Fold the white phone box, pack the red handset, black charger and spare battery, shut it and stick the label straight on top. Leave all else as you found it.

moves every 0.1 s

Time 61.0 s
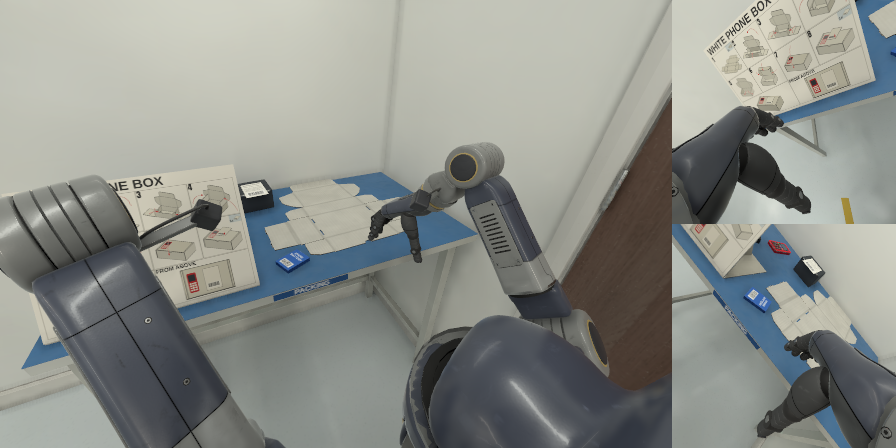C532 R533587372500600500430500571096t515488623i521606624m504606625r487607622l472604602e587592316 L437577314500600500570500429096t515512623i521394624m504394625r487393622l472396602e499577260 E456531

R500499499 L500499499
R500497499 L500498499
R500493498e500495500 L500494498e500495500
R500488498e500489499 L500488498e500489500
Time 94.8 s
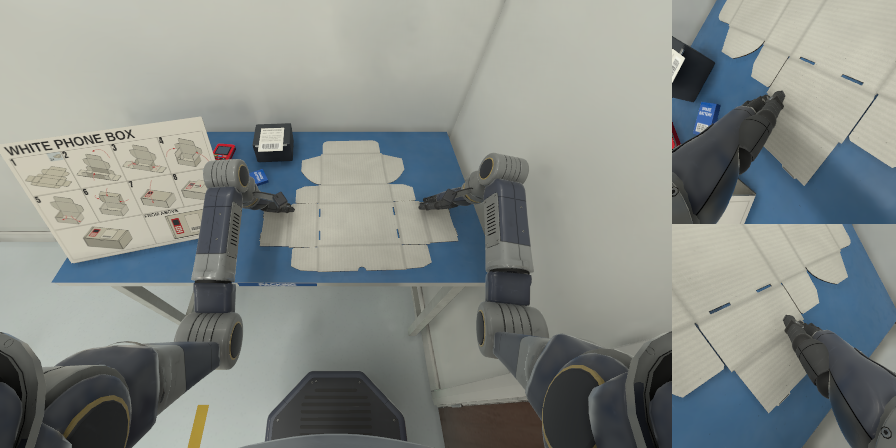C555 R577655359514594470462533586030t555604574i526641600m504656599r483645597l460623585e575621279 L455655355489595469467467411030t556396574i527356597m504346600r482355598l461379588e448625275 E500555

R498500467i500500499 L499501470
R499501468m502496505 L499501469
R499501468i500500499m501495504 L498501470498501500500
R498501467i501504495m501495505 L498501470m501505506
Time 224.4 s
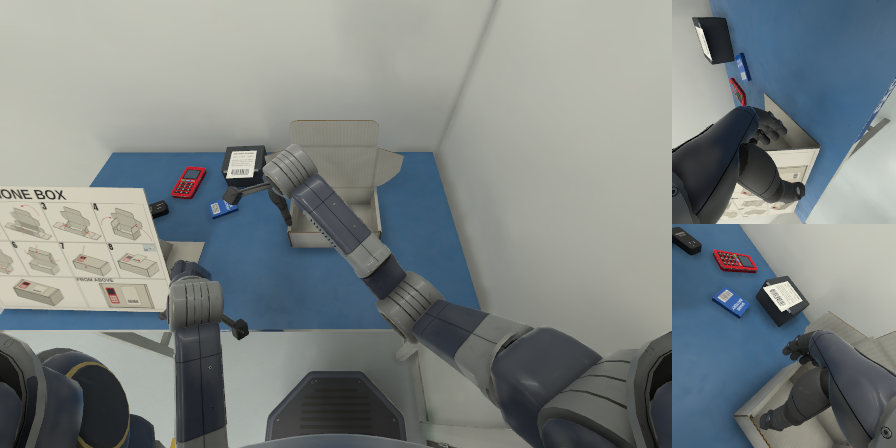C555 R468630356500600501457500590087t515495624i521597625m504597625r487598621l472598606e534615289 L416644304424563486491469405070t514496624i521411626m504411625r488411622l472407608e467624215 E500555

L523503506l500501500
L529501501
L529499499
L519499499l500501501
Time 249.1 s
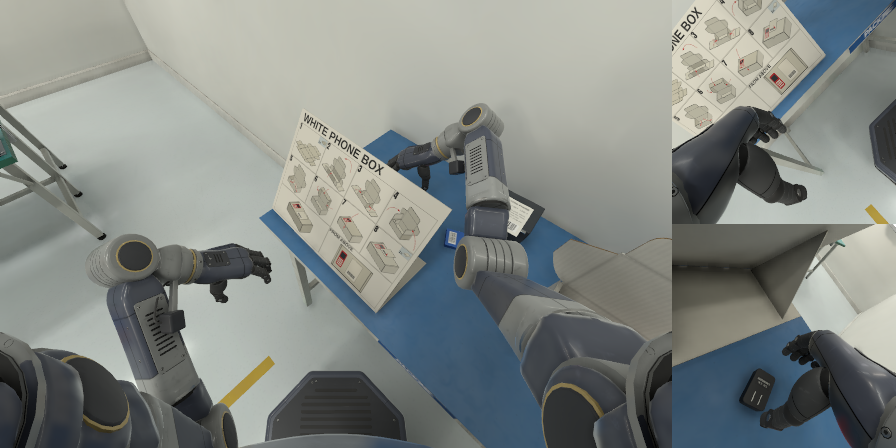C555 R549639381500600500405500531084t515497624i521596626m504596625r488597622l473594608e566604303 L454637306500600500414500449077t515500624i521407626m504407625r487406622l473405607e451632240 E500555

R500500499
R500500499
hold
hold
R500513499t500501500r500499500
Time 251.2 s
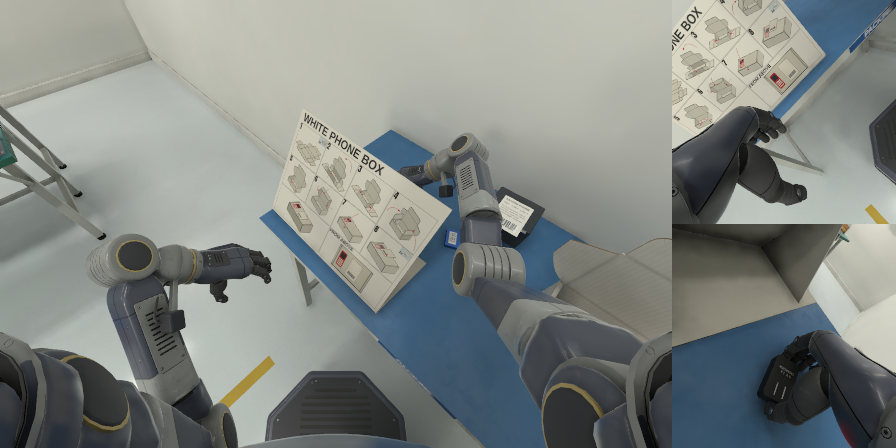C555 R549657381500600500405500531060t515509624i521584625m504584625r488583622l473584609e565606301 L454637306500600500414500449077t515500624i521407626m504407625r487406622l473405607e451632240 E500555

Rt501525497i500489499m500495499
Rt503540491i499482498m500490498
Rt504542489i499479497m500488498
Rt504541488i499475496m501485497r500498500l500498500
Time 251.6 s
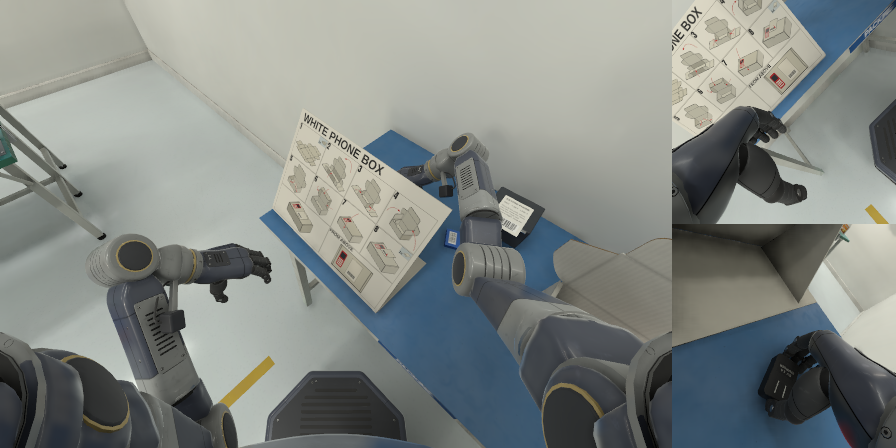C555 R549657381500600500405500531056t515514624i521584625m504585625r488579622l472581609e565606301 L454637306500600500414500449077t515500624i521407626m504407625r487406622l473405607e451632240 E500555

R499497499t503540488
R499489499
R500481499
R500478499
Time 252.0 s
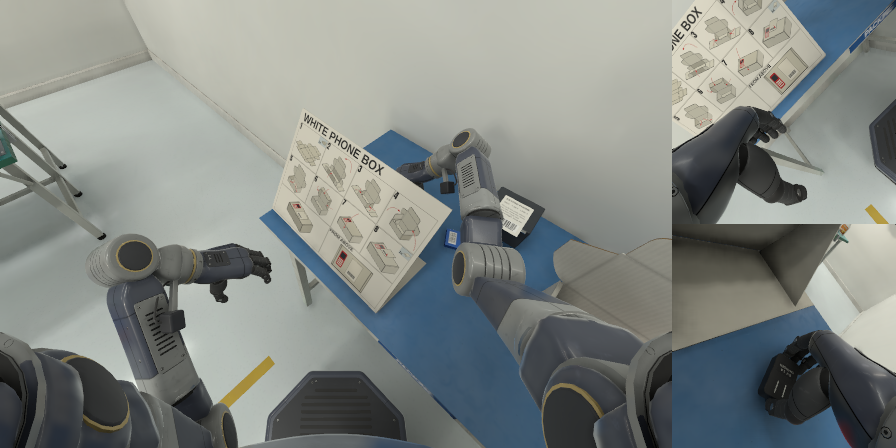C555 R549653381500600500405500531056t515514624i521584625m504585625r488578622l472580609e565606301 L454637306500600500414500449077t515500624i521407626m504407625r487406622l473405607e451632240 E500555

R500480499
R500487499
hold
hold
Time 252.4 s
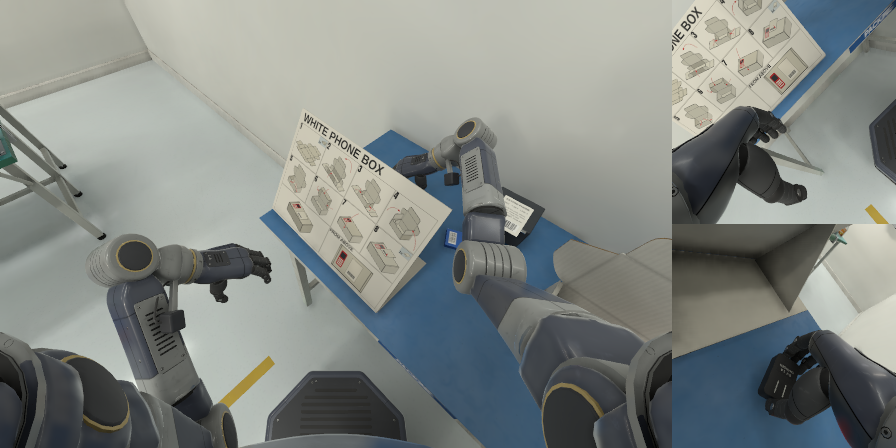C555 R549647381500600500405500531056t515514624i521584625m504585625r488578622l472580609e565605302 L454637306500600500414500449077t515500624i521407626m504407625r487406622l473405607e451632240 E500555

hold
R515492484500510500500
R530485470500519500500
R538482463500523500500e501531465
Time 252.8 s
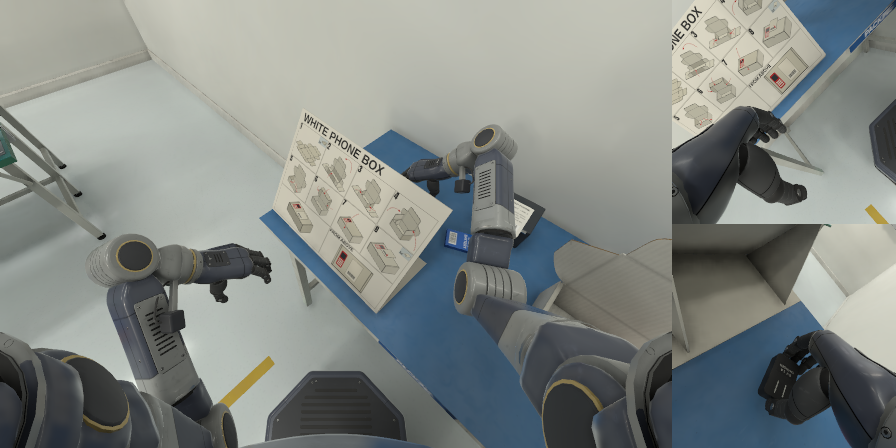C555 R556644375500600500410500544056t515514624i521584625m504585625r488578622l472580609e567612294 L454637306500600500414500449077t515500624i521407626m504407625r487406622l473405607e451632240 E500555

R540481461500524500500
R537483460499525500500
R534485461499525500500
R529488459499526500500
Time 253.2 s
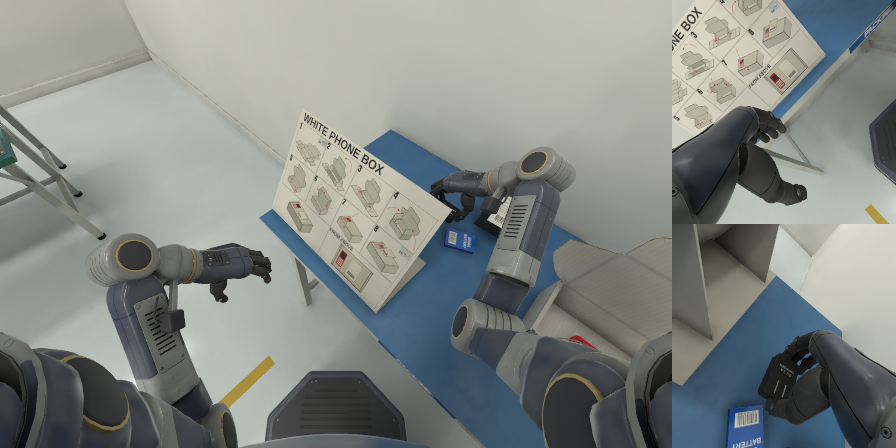C555 R573636357500600501436500577056t515514624i521584625m504585625r488578622l472580609e566622280 L454637306500600500414500449077t515500624i521407626m504407625r487406622l473405607e451632241 E500555

R524490457499526500500
R519492456499526500500
R516494456500527500500
R514496455500527500500
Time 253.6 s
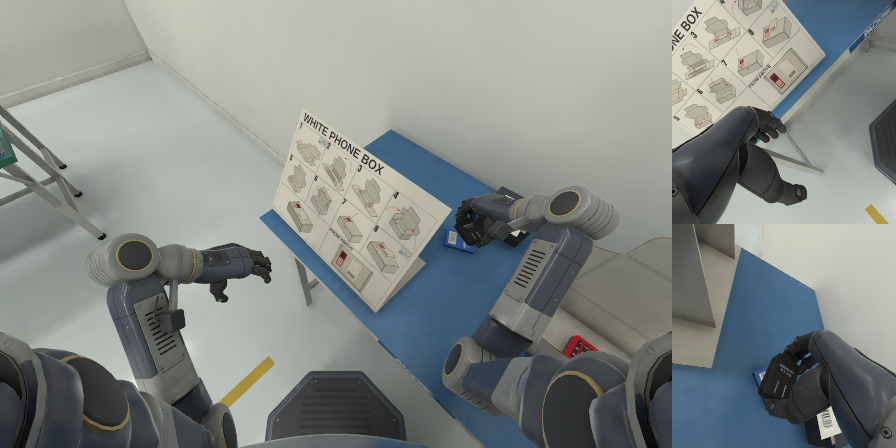C555 R581633340500600501467499594056t515514624i521584625m504585625r488578622l472580609e561629265 L454637306500600500414500449077t515500624i521407626m504407625r487406622l473405607e451632241 E500555

R514496455499527500500
R517496457499526500500
R520497458499526500500
R524498460499527500500
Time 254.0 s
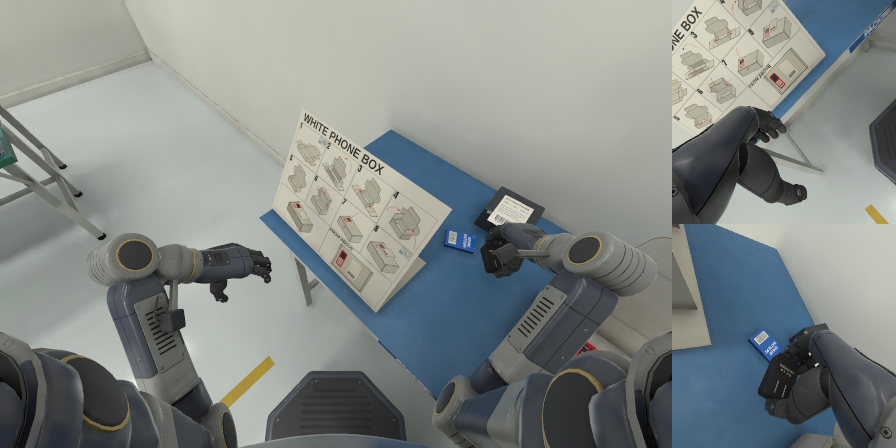C555 R588632322500600500506500600056t515514624i521584625m504585625r488578622l472580609e555632251 L454637306500600500414500449077t515500624i521407626m504407625r487406622l473405607e451632241 E500555

R528499463500527500500
R533499465500526500500
R535499466499526500500
R537500465499525500500
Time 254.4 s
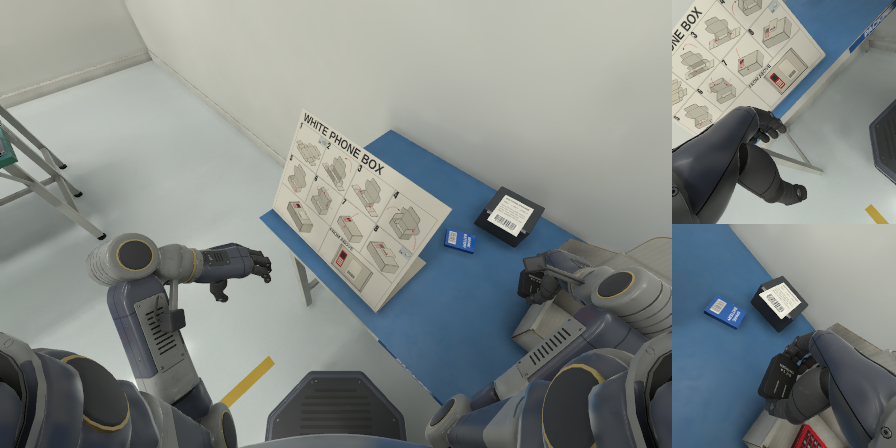C555 R604631304500600500550500587056t515514624i521584625m504585625r488578622l472580609e552632244 L454637307500600500414500449077t515500624i521407626m504407625r487406622l473405607e451632241 E500555

R537501464499523500500
R533506468500519499500
R528513474500514499500
R517523484500508500500
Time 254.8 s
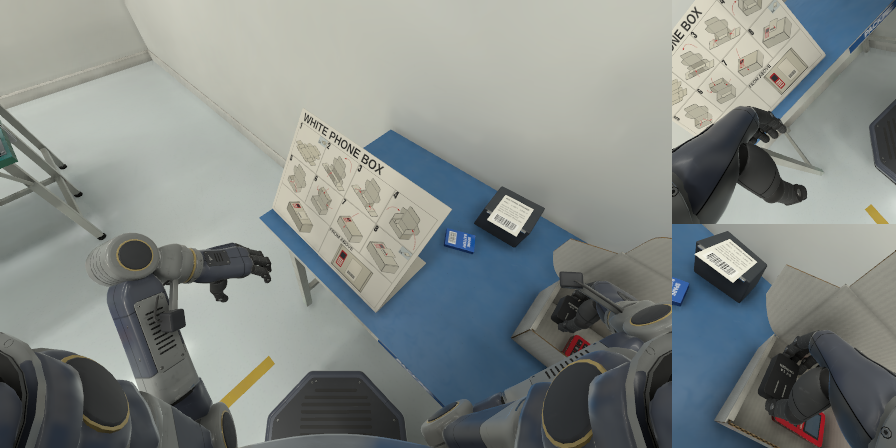C555 R618636292500600500570500571056t515514624i521584625m504585625r488578622l472580609e550632243 L454637307500600500414500449077t515500624i521407626m504407625r487406622l473405607e451632241 E500555

R507532494
R502535499499501499500
R500533500
R500527500
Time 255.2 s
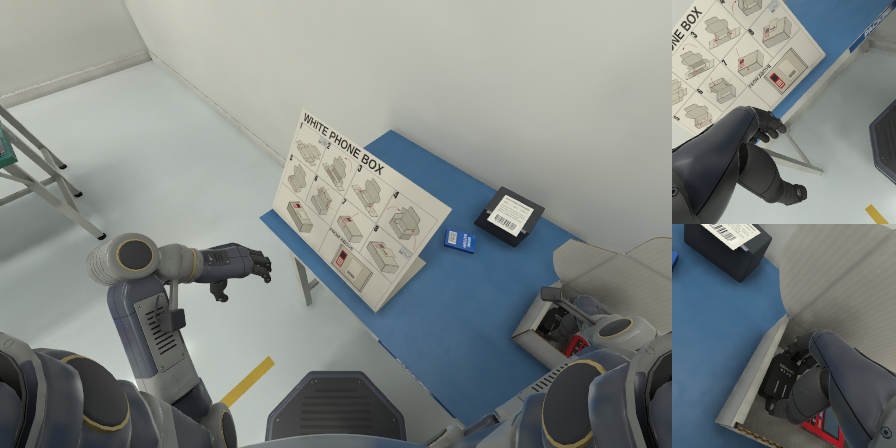C555 R619649292500600499572501570056t515514624i521584625m504585625r488578622l472580609e544630234 L454637307500600500414500449077t515500624i521407626m504407625r487406622l473405607e451632241 E500555

R500521499t502534491i500478497m500487498
R499512499501500500500t500515498i500491499m500494499
Rt500499500i500501500m500501500r500501500l500501500
Rt500498500i500502500m500502500r500502500l500502500
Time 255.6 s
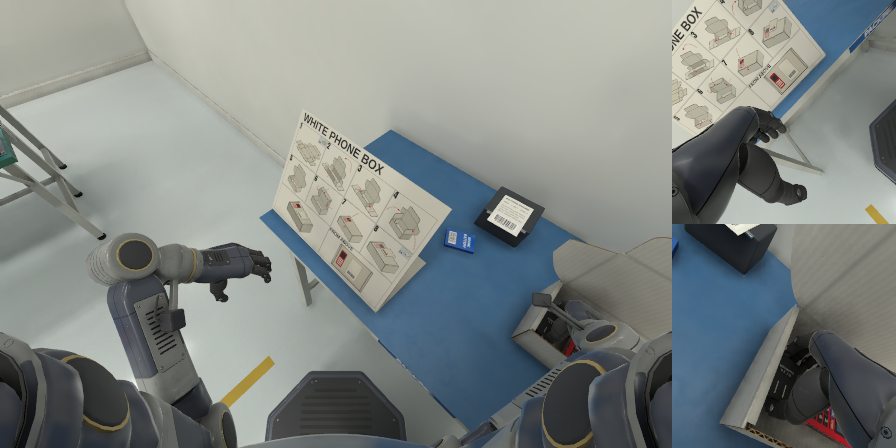C555 R619655292500600500572500570059t515512625i521586625m504586625r488578622l472580609e542630231 L454637307500600500414500449077t515500624i521407626m504407625r487406622l473405607e451632241 E500555

Rt500498500i500503500m500503500r500504500l500504500
Rt500497500i500504500m500504500r500505500l500504500
Rt500488499i500508500m500508500r500511500l500507500
Rt500491500i500505500m500505500l501506500
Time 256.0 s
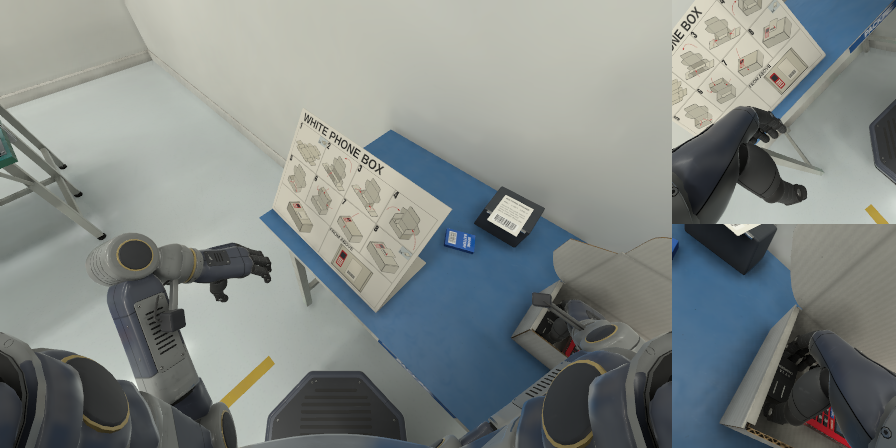C555 R619655292500600500572500570073t515505624i521592625m504592626r488586622l472587610e542630231 L454637307500600500414500449077t515500624i521407626m504407625r487406622l473405607e451632241 E500555

Rt500495500i500501500m500501500
Ri500497500m500497500l500503499
Rt500502500
hold
hold
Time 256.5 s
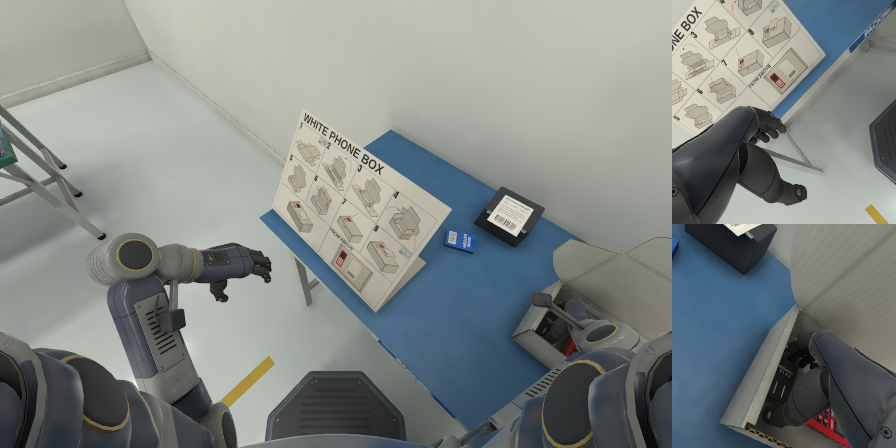C555 R619655292500600500572500570072t515503624i521590625m504590626r488590622l472591609e542630231 L454637307500600500414500449077t515500624i521407626m504407625r487406622l473405607e451632241 E500555

hold
R500485499
R499470498
R499464498
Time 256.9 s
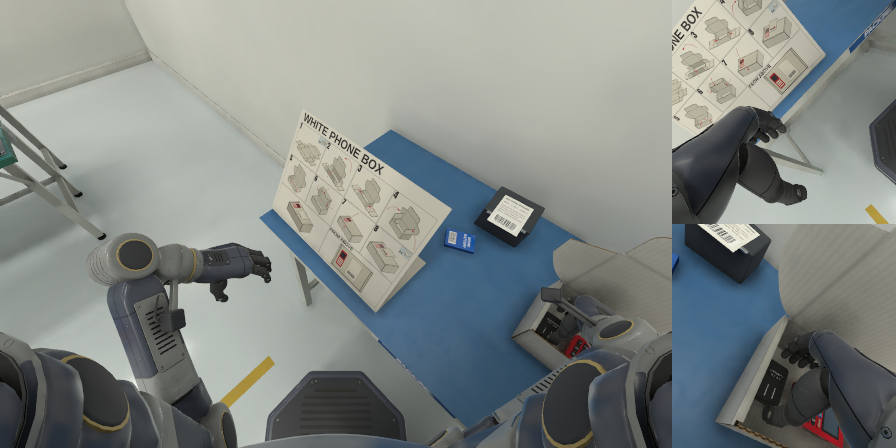C555 R619647291500600500572500570072t515503624i521590625m504590626r488590622l472591609e544630234 L454637307500600500414500449077t515500624i521407626m504407625r487406622l473405607e451632241 E500555

R499464498
R499465498
R499468498
R499480498
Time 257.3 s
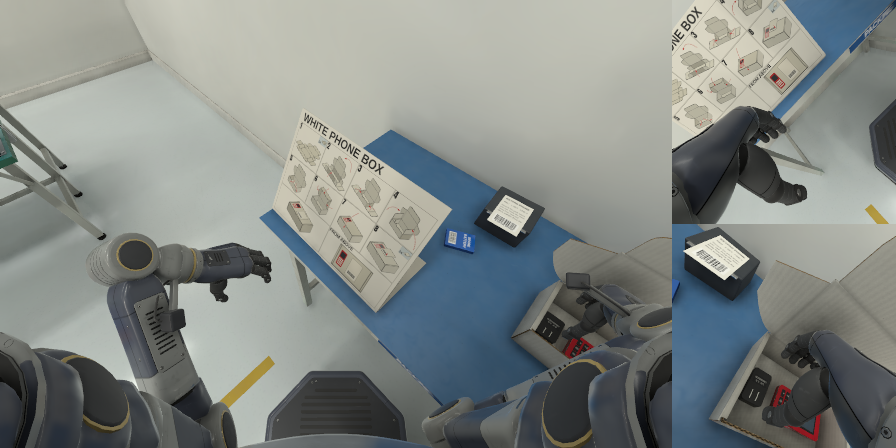C555 R619634291500600500572500570072t515503624i521590625m504590626r488590622l472591609e550632244 L454637307500600500414500449077t515500624i521407626m504407625r487406622l473405607e451632241 E500555

R499493499
hold
hold
hold
R499499501 B500500499
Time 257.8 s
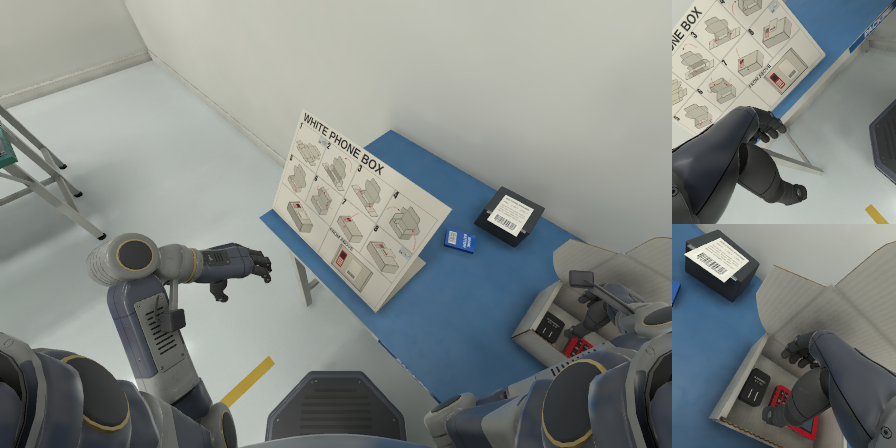C555 R618632291500600500572500570072t515503624i521590625m504590626r488590622l472591609e551632245 L454637307500600500414500449077t515500624i521407626m504407625r487406622l473405607e451632241 E500555

R498499504500499500500 B498499497
R496499507 B497499495
R495500508500498500500 B496499493
R494500510 B495498490
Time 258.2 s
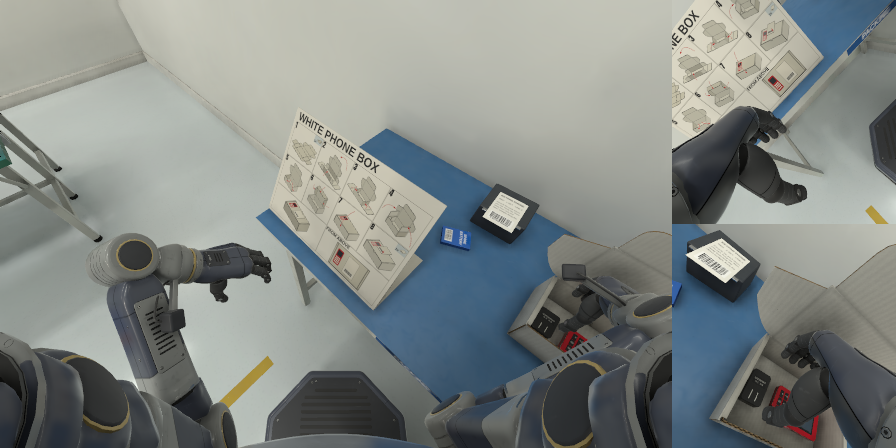C555 R617632295500600500570500571072t515503624i521590625m504590626r488590622l472591609e552632246 L454637306500600500414500449077t515500624i521407626m504407625r487406622l473405607e451632241 E500555

R492500514500498500500 B494498488
R491499517500497500500 B493498487
R490499519501497500500 B492497485
R488499520501497500500 B491497484
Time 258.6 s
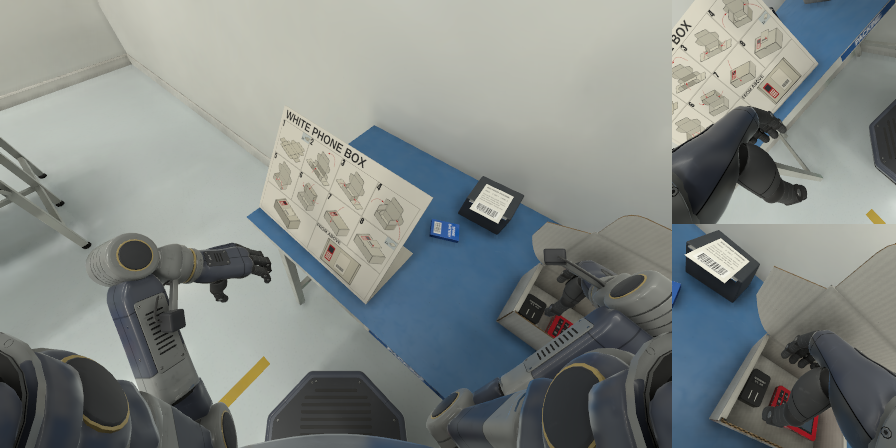C555 R612632303500600500567500574072t515503624i521590625m504590626r488590622l472591609e552632247 L454637306500600500414500449077t515500624i521407626m504407625r487406622l473405607e451632241 E500555

R487500522500496500500 B490497482
R486500524500496500500 B489496481
R484499525500496500500 B489496479
R483499526500496500500 B489496478
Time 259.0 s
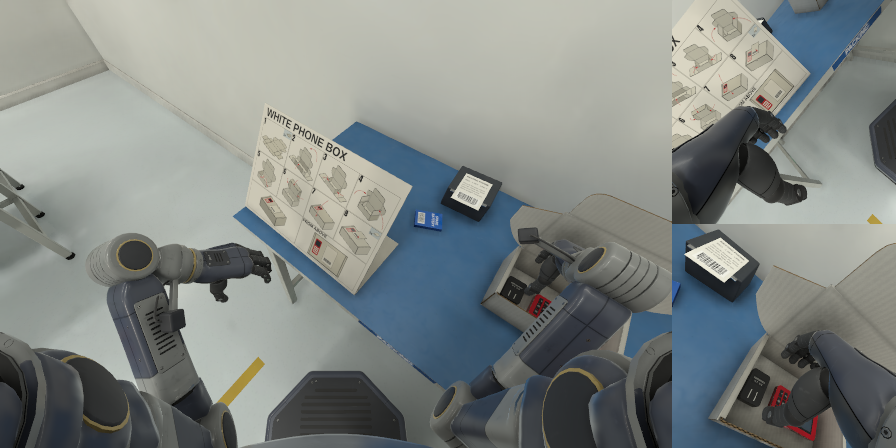C555 R606632314500600500563500578072t515503624i521590625m504590626r488590622l472591609e554632250 L454637307500600500414500449077t515500624i521407626m504407625r487406622l473405607e450632241 E500555

R482500526500496500500 B488496478
R481499527501495500500 B487496477
R480499526501495500500 B487496477
R479499526500495500500 B487496476
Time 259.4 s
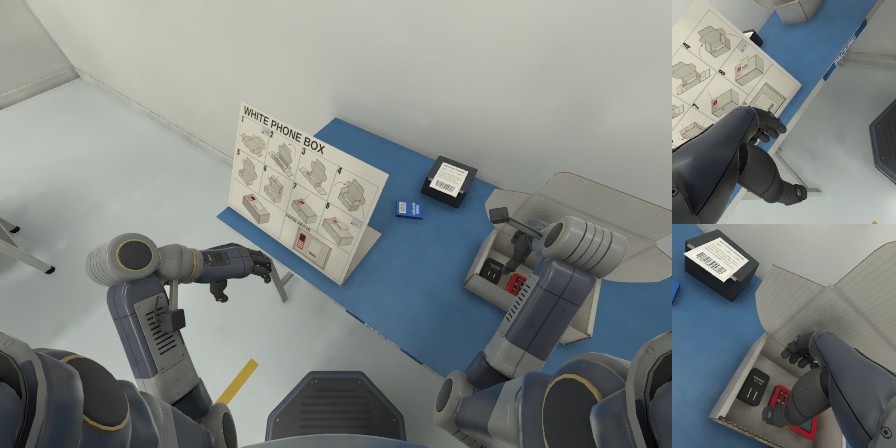C555 R597632326500600500557500582072t515503624i521590625m504590626r488590622l472591609e555632254 L454637307500600500414500449077t515500624i521407626m504407625r487406622l473405607e451632241 E500555

R478500527500495500500 B487496476
R478500527501495500500 B488496477
R479499525501496500500 B488496477
R479499524500496500500 B488496477
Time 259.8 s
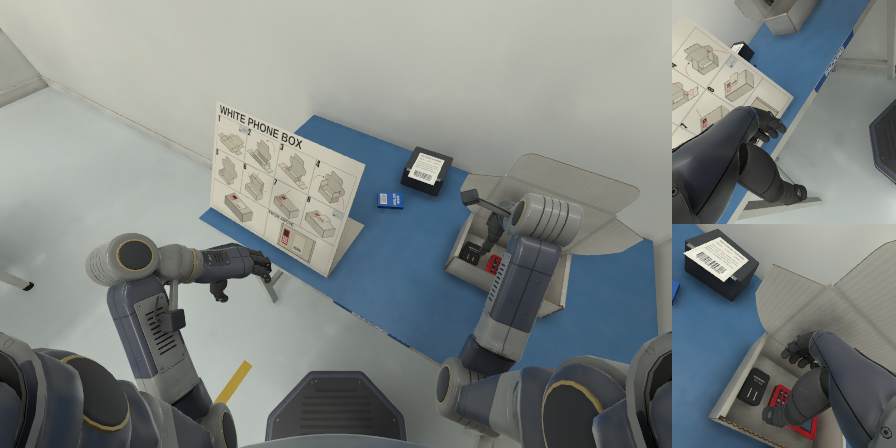C555 R589632336500600500552500586072t515503624i521590625m504590626r488590622l472591609e557631258 L454637306500600500414500449077t515500624i521407626m504407625r487406622l473405607e451632241 E500555

R479499522500496500500 B488496478
R479499521501496500500 B489496480
R480499520501496500500 B489496481
R481500519500496500500 B490497482
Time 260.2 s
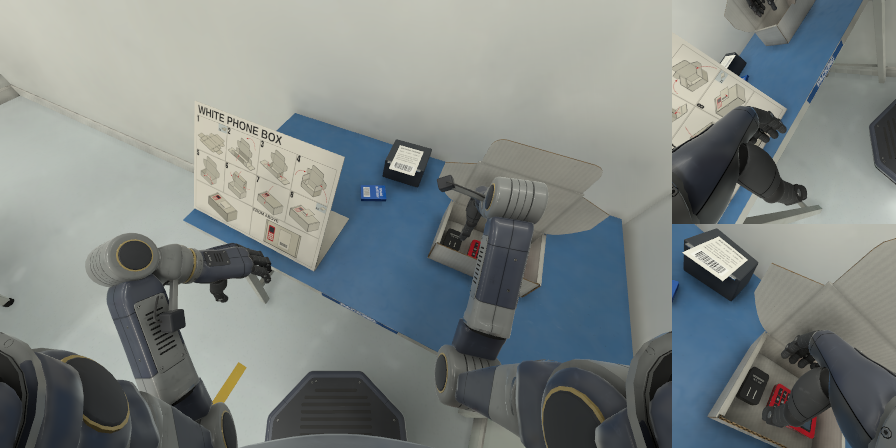C555 R579632347500600500546500589072t515503624i521590625m504590626r488590622l472591609e556630265 L454637306500600500414500449077t515500624i521407626m504407625r487406622l473405607e451632241 E500555

R483500516500496500500 B491497483
R484499514500497500500 B492497484
R486499513500498500500 B493497486
R488499511501498501500 B494498489
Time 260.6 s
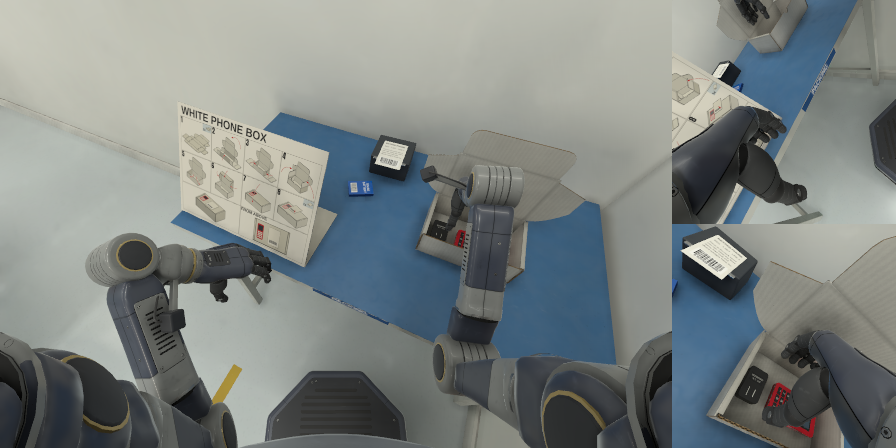C555 R572632354500600500542500591072t515503624i521590625m504590626r488590622l472591609e556628269 L454637306500600500414500449077t515500624i521407626m504407625r487406622l473405607e451632241 E500555

R489500508501498501500 B495498491
R492499506500498500500 B496499492
R494499505 B497499494
R496499503 B498499497
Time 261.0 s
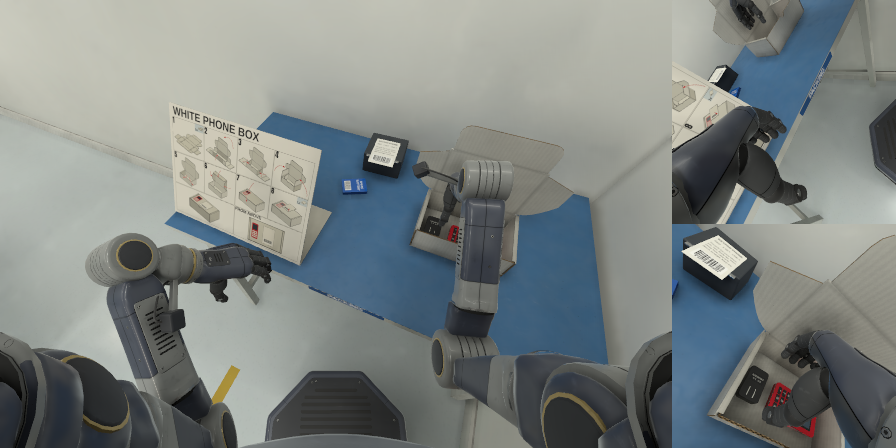C555 R569632356500600500540500592072t515503624i521590625m504590626r488590622l472591609e556628271 L454637306500600500414500449077t515500624i521407626m504407625r487406622l473405607e451632241 E500555

R496500503
R495500504500499500500 B500500499
R493499504 B500499497
R492499503501499500500 B500498495
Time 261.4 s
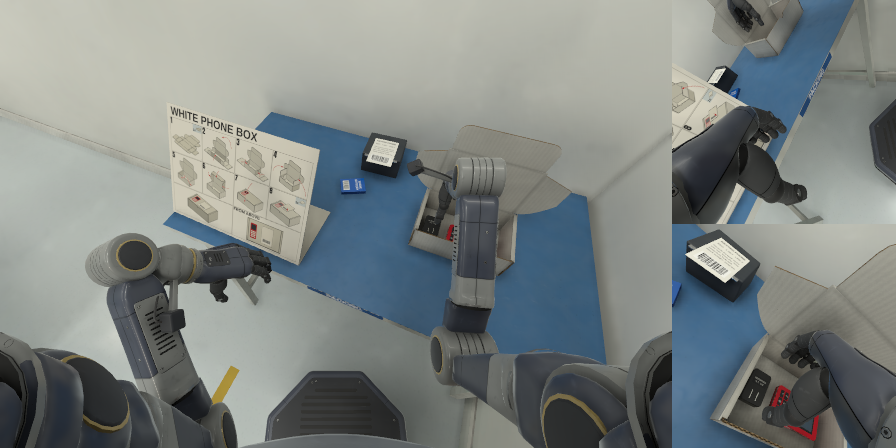C555 R566632358500600500539500592072t515503624i521590625m504590626r488590622l472591609e556627272 L454637306500600500414500449077t515500624i521407626m504407625r487406622l473405607e451632241 E500555

R491499502501498500500 B500497493
R489500502500498500500 B500496491
R486499503500498500500 B500495489
R483499504500497500500 B501494487
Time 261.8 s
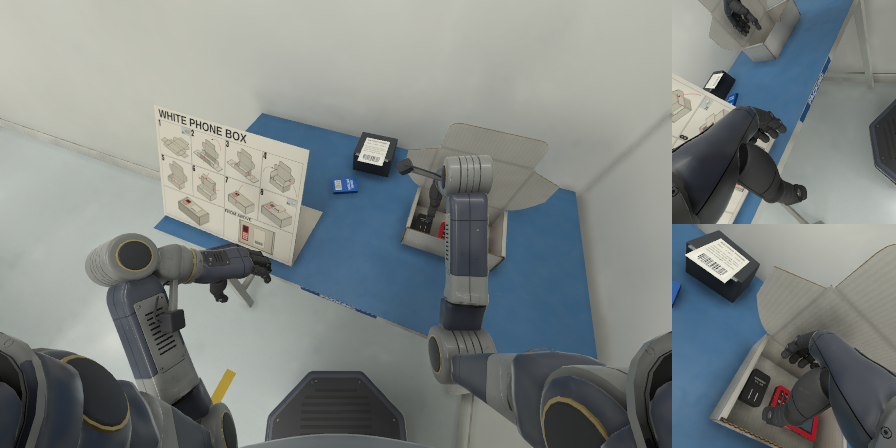C555 R561632360500600500536500593072t515503624i521590625m504590626r488590622l472591609e554627273 L454637306500600500414500449077t515500624i521407626m504407625r487406622l473405607e451632241 E500555

R480500504500497500500 B501493485
R478500504500497500500 B501492484
R476499505500497500500 B500492483
R474499505500496500500 B500491481
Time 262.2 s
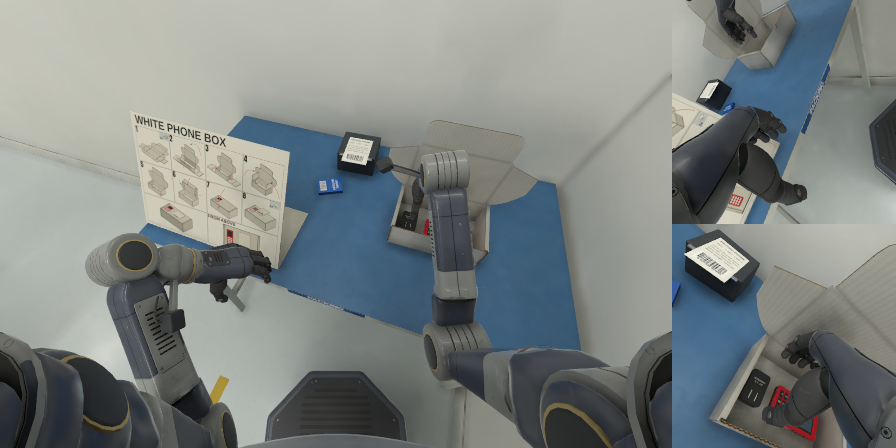C555 R550632362501600500531500595072t515503624i521590625m504590626r488590622l472591609e552626275 L454637306500600500414500449077t515500624i521407626m504407625r487406622l473405607e450632240 E500555

R472499504500496500500 B501491480
R471500504500496501500 B501490479
R469500505500495501500 B501490478
R468499504501495500500 B500490477
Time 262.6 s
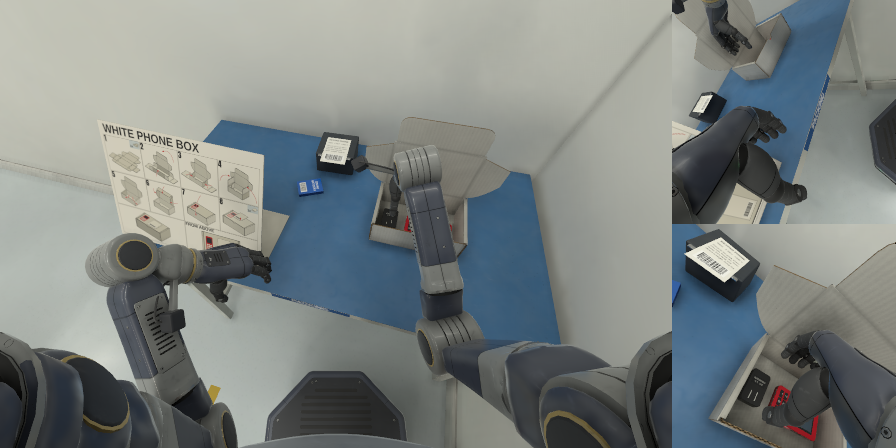C555 R539632364500600500526500597072t515503624i521590625m504590626r488590622l472591609e551625277 L454637306500600500414500449077t515500624i521407626m504407625r487406622l473405607e451632241 E500555

R468499503501495500500 B500489477
R467499503500495500500 B501489477
R467499502500496500500 B501489476
R467500502500496501500 B501489476
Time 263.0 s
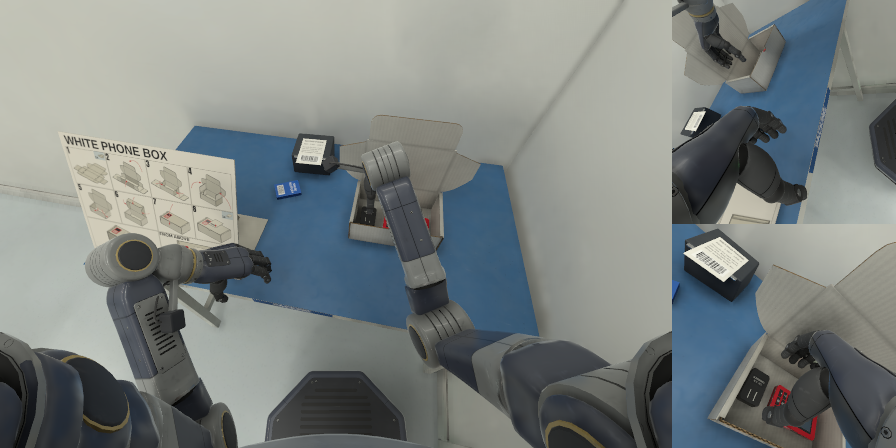C555 R522632366500600500518500598072t515503624i521590625m504590626r488590622l472591609e546623281 L454637306500600500414500449077t515500624i521407626m504407625r487406622l473405607e450632240 E500555

R467500501500495501500 B501489477
R467499500500495500500 B501489477
R468499500500495500500 B500490477
R469499499501496500500 B500490478
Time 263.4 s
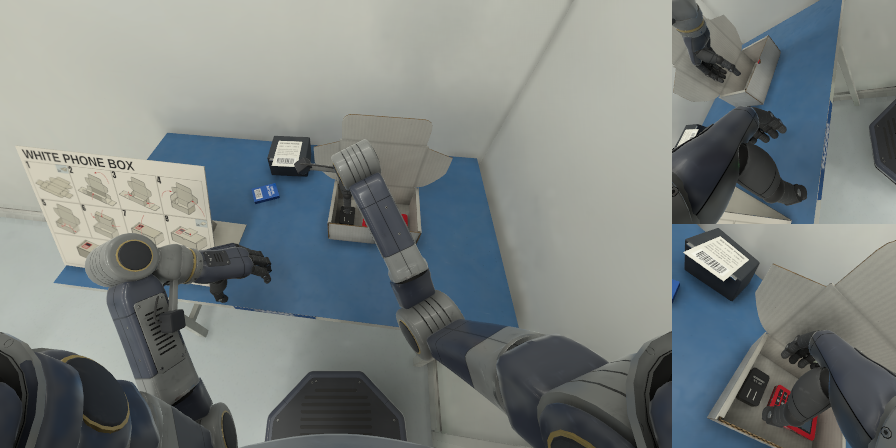C555 R508632366500600500511500599072t515503624i521590625m504590626r488590622l472591609e542621284 L454637306500600500414500449077t515500624i521407626m504407625r487406622l473405607e450632240 E500555

R470499499501496500500 B501490479
R472499499500496500500 B501490480
R474500499500496501500 B500491481
R476500497500496501500 B500492482
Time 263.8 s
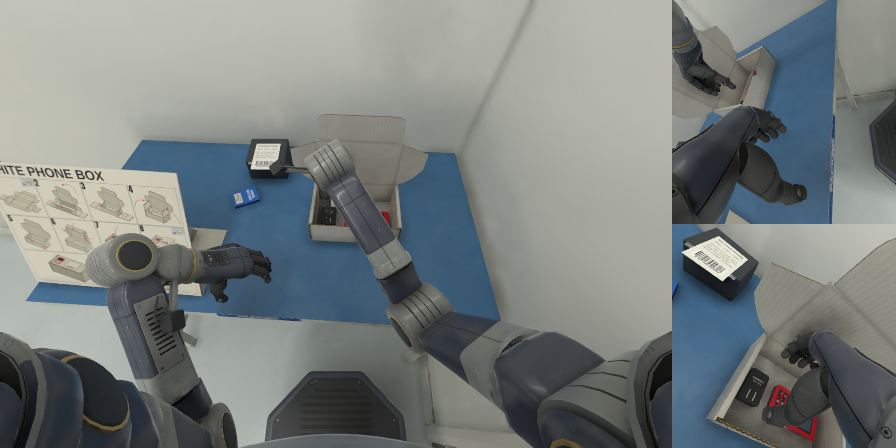C555 R496632366500600500505500600072t515503624i521590625m504590626r488590622l472591609e537618285 L454637306500600500414500449077t515500624i521407626m504407625r487406622l473405607e451632240 E500555

R477498496500497500500 B501493483
R479499497500497500500 B501493485
R482500498 B500494487
R486499498500498500500 B500495489
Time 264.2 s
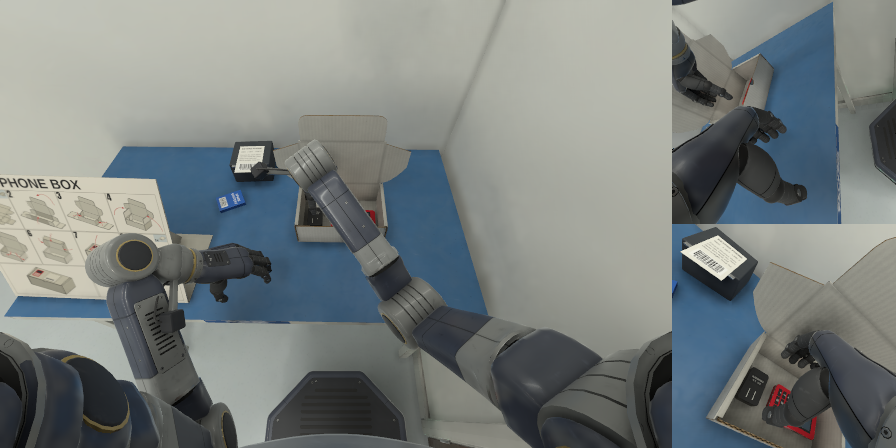C555 R487632365500600500501500600072t515503624i521590625m504590626r488590622l472591609e534616287 L454637306500600500414500449077t515500624i521407626m504407625r487406622l473405607e451632240 E500555

R488499497501498500500 B500496491
R490499498 B501497493
R493499499500499500500 B501498495
R496499499 B500498497
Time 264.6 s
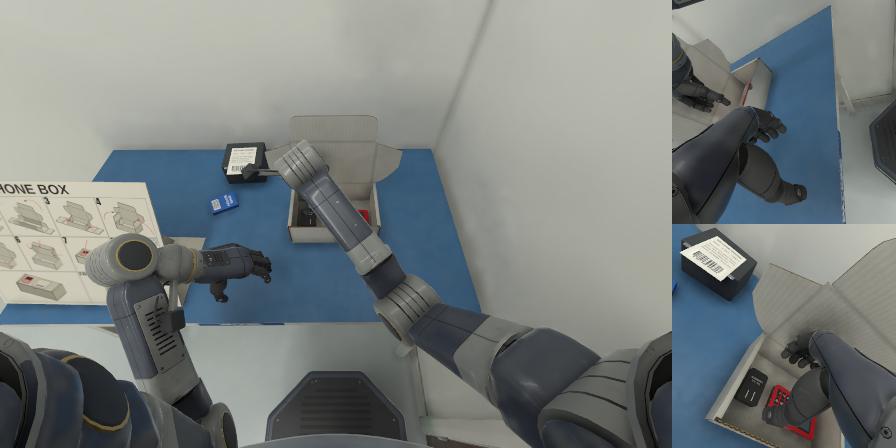C555 R483632365500600500499500600072t515503624i521590625m504590626r488590622l472591609e533615288 L454637306500600500414500449077t515500624i521407626m504407625r487406622l473405607e451632241 E500555

hold
hold
hold
R500500499
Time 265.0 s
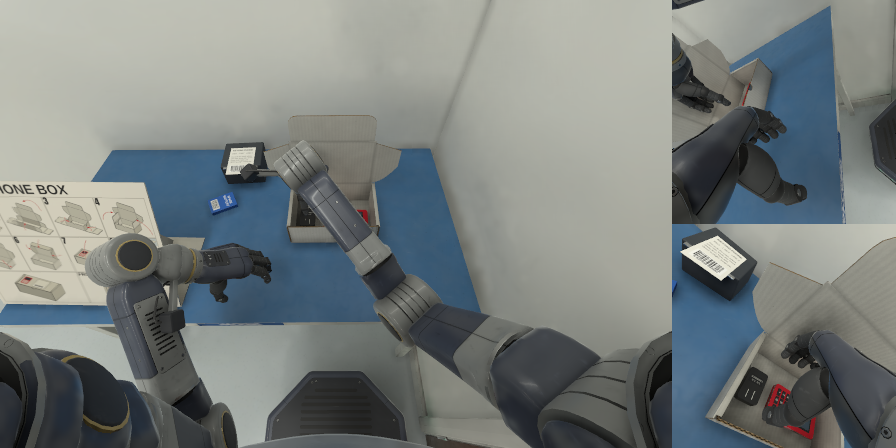C555 R483632365500600500499500600072t515503624i521590625m504590626r488590622l472591609e533615288 L454637306500600500414500449077t515500624i521407626m504407625r487406622l473405607e451632241 E500555

hold
hold
hold
R521490493500500504500t500504500i500496500m500496500r500496500l500496501 L497495518500489500500
R540480487500500509500t500509500i500491500m500491500r500491500l500491501 L492490537500477500500
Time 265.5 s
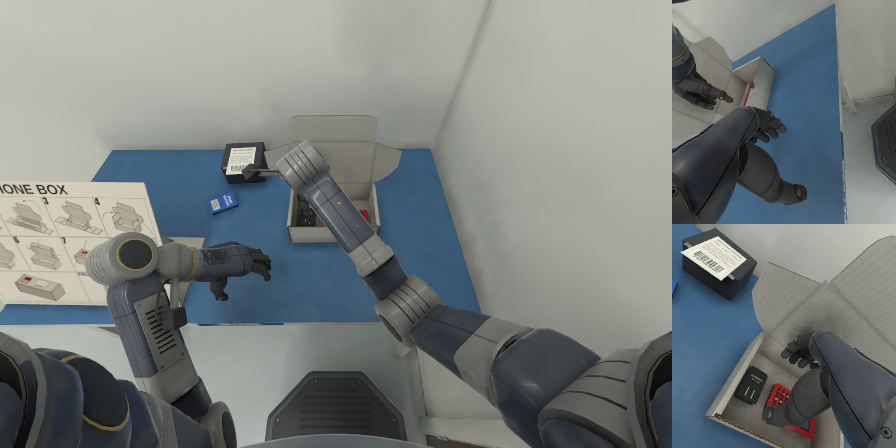C555 R486630364498600500499500600071t515504624i521590625m504590626r488590622l473590609e535616287 L453636310500600500418500443077t515500624i521407626m504407625r487406622l473405607e450632242 E500555

R549477485500500510500t500512500i500488500m500488500r500488500l500489500 L491488544500473500500
R550477485500500510500t500504500i500498500m500499500r500495500l500497499 L491488544500473500500
R549477488500500510500t501517498i500492499m500496499r500495500l500498499 L491488544501473501500
R548477492499500510500t500504500i500495500m500494500r500495500l500497500 L490488544501473501500
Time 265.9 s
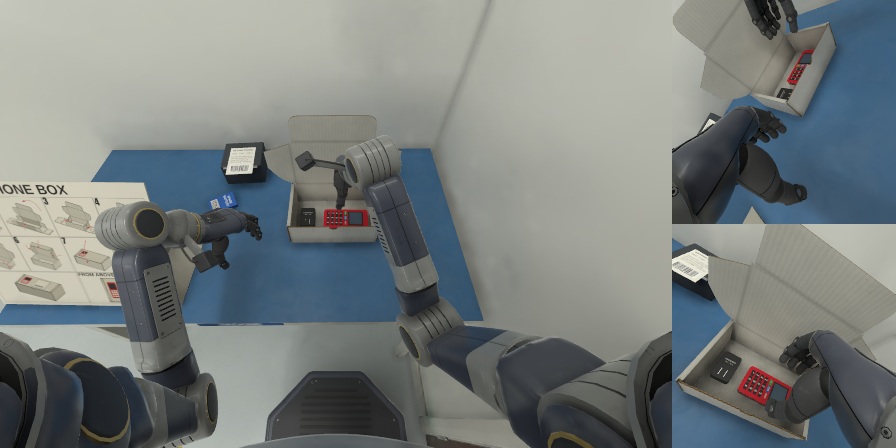C555 R506620358483598501499499600052t515515624i521581625m504582625r488580622l473581609e544622281 L448631329500600499447499415078t515500624i521407626m504407625r487406622l473405607e440631253 E500555

R549477498499500510500t500503500i500495500m500494500r500496500l500496500 L487491544501474500500
R549478503500500510500t500509499i500493500m500495500r500494500l500494500 L484495543501474500500
R548479508500500510500t500501500i500497500m500497500r500497500l500498500 L480501542501474500500
R547479511499500510500t500503500i500495500m500495500r500495500l500496500 L476505541501475500500
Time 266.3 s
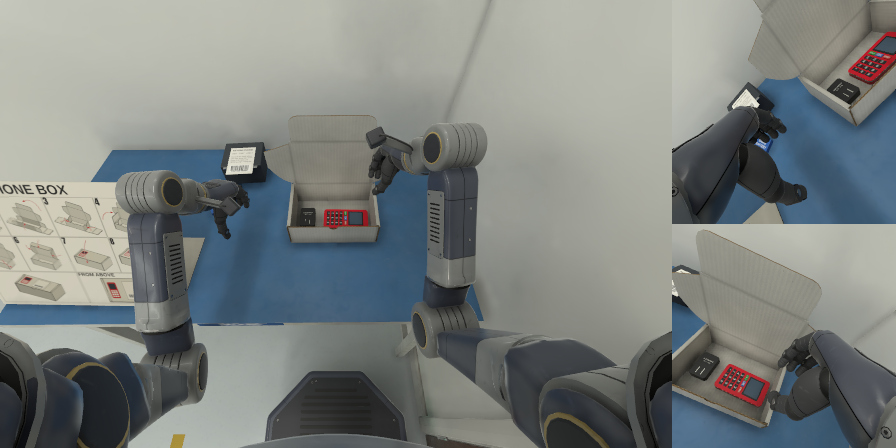C555 R526611359468595500499500600034t515525624i521572625m504575625r488573622l473575609e549622283 L441629348500600499483499401078t515500624i521407626m504407625r487406622l473405607e435628265 E500555

R544481515499500510500t500505499i500496499m500497499 L471509540501476501500
R538484519500500510500t501520495i500489498m500495498 L469512540501476501500
R527490527500500510500t500502500i500499500m500499500 L468513540501476500500
R517495535500500510500t501507499i500495500m500496500 L468512539501476500500
